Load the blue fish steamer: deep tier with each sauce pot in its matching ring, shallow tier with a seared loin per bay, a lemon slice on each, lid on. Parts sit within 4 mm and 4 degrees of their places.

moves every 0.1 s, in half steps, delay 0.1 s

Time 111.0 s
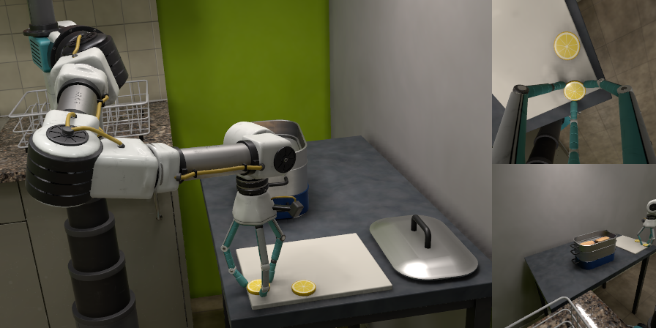C521 R498663513500600500427500431044t500473699i525514699m475514699e432572457

R498474506
R499458520
R502442541
R504430569e551492505
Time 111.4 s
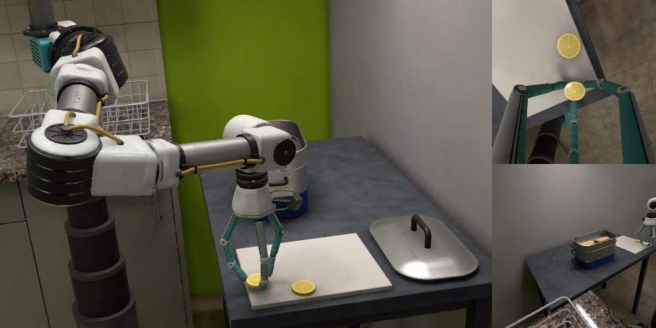C521 R498659515500600500427500431043t500473699i525514699m475514699e432572457

R505422595e579488510
R508418610e603480518
R507416620e620472527
R508416623
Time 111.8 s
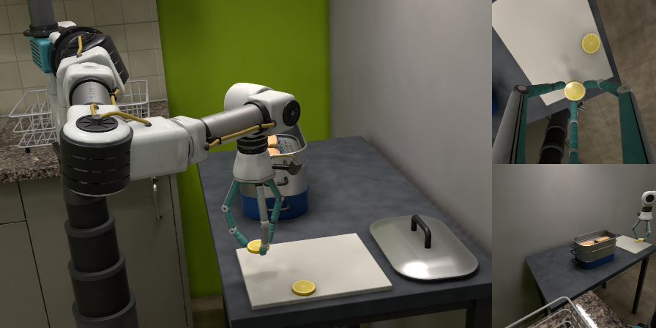C521 R499645532500600500427500431043t500473699i525514699m475514699e450568460

R509416624
R508416623
R506416624
R506418624
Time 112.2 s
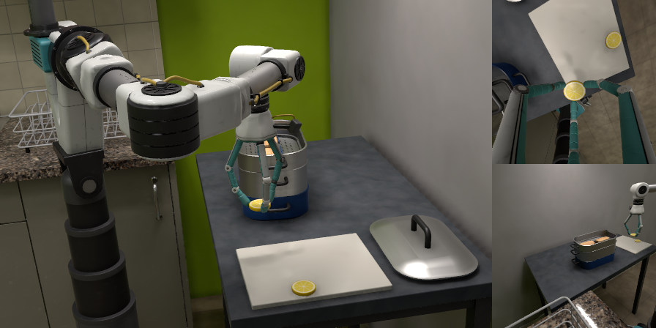C521 R501633550500600499427499431043t500473699i525514699m475514699e468561466

R505422626i492496499m509496498
R507434630e606432597
R506448634e599428606
R507466638
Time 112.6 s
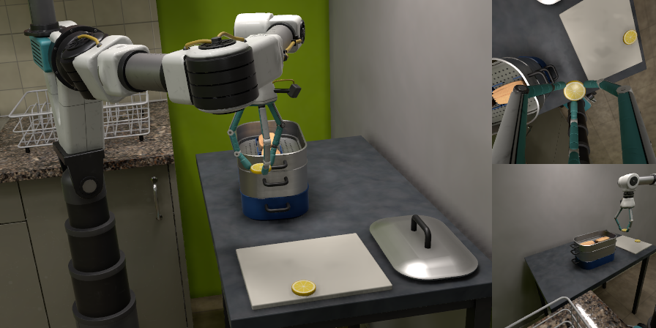C521 R503621571499600499427499431043t500474699i525515699m476514699e489550482

R507480641
R509494645
R508502647
R508506647e555472638
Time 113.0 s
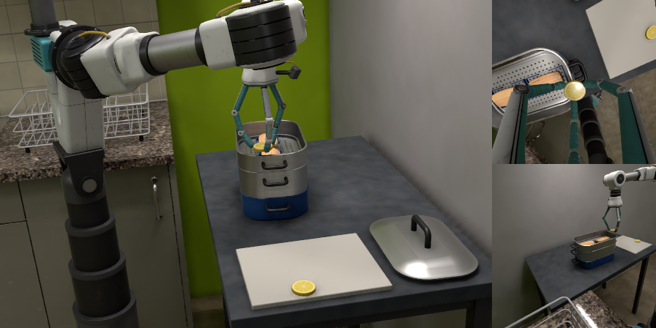C521 R505618595499600499427499431043t500474699i525515699m476514699e505539505

R505510647
R506514646
R506518646
R507520636
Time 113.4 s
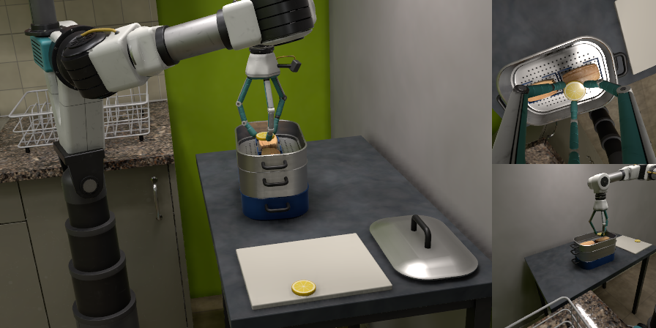C521 R506620619499600499427498431043t500474699i525515699m476514699e514535530

R504522617
R504522588
R500522555
R499518528
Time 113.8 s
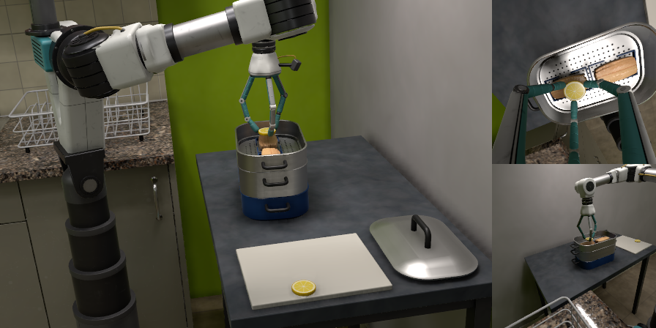C521 R508624638499600499427499431043t500474699i525515699m476514699e517536550

R498512511
R499506502
R497502500501500498500
hold
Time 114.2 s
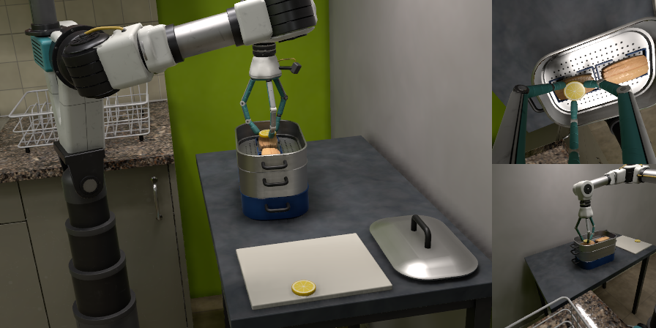C521 R508627640499600500427499431043t500474699i525515699m476514699e518538554

R497498500t500504499i491496497
hold
hold
hold
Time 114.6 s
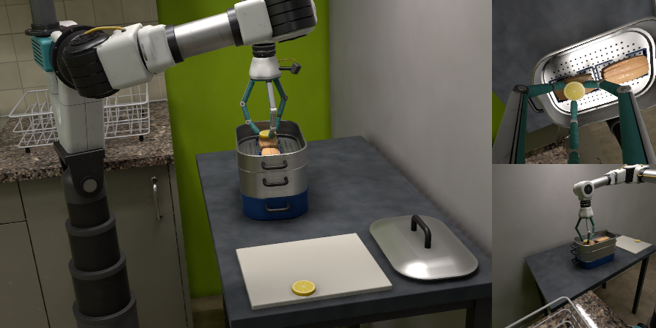C521 R508627640500600500427500431043t500473699i525515699m475514699e518538553

hold
R496498499
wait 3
R496500502
R496504502
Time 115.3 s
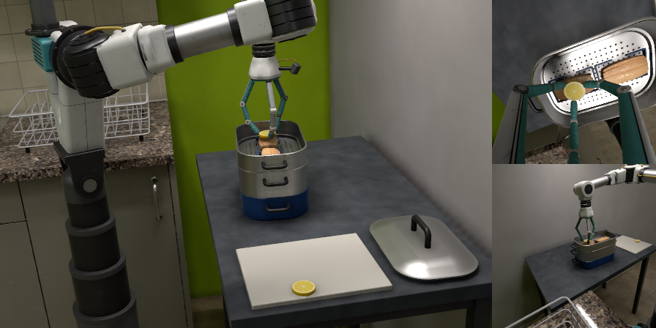C521 R508627640500600500427500431043t500473699i524515699m475514699e518538553

R496508502
R496508502t500504500i494496499m506497499
R496506502t500501500i498499500m502499500
Rt500499500i501500500m499500500
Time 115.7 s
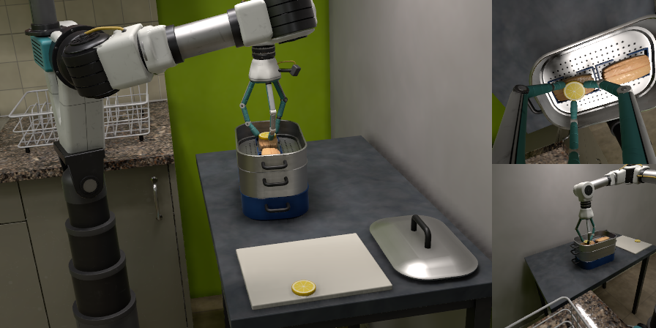C521 R508628640500600500427500431044t500473699i525515699m475514699e518539553

Ri501501500m499501500
Rt500498500i501501500m499501500
Rt500498500i502501500m498501500
Rt500494500i505503500m495503500
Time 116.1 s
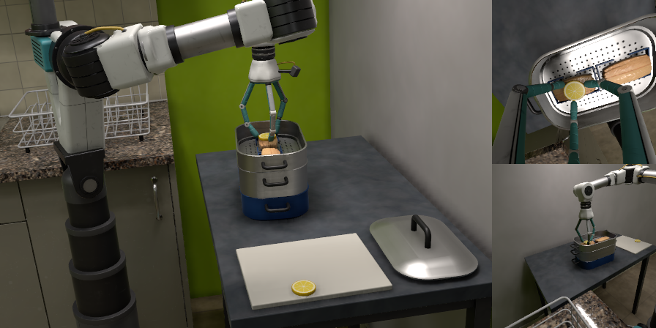C521 R508629640500600500427500431048t500471699i527516699m473515699e518539553

R497498500t500493500i505503500m495503500
Rt500494500
Rm498501500
R497496500
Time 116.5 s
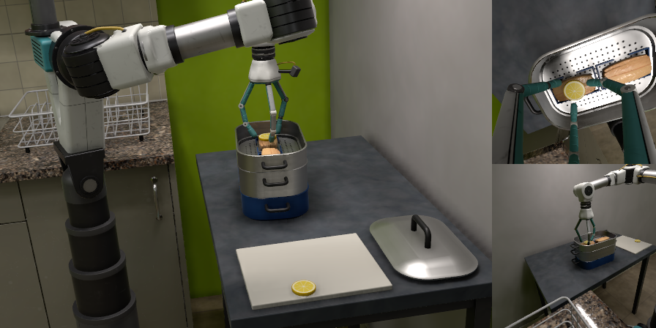C521 R508629640500600500427500431061t500463699i531518699m468518699e518539553

R497492500i501500500
R497478497
R498460490e496480483
R499448470500502500500e493470462
R503446442500504500500e491472434
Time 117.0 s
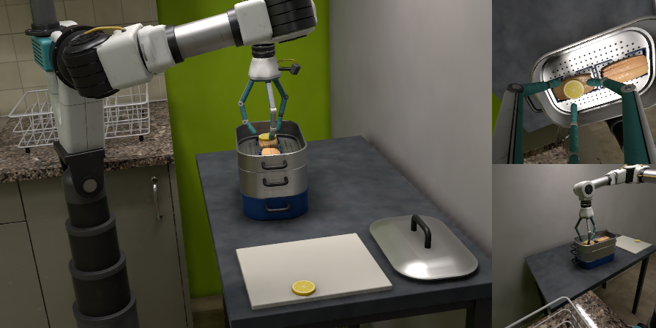C521 R508625639500600500427500431061t500463699i532518699m468518699e517536551

R506456407500506500500
R508468380500508500500
R511476364500508500500
R511482359497508500500
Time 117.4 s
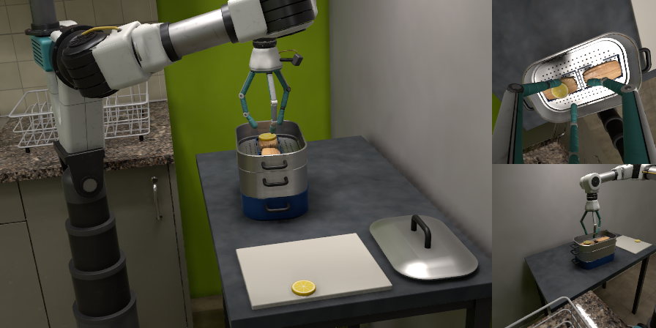C521 R509618627500600501425500433061t500463699i532518699m468518699e516534538

R511486359497508500500
R509492358497508500500
R509498358498508499500e439530357
R509502358500508500500e427536358
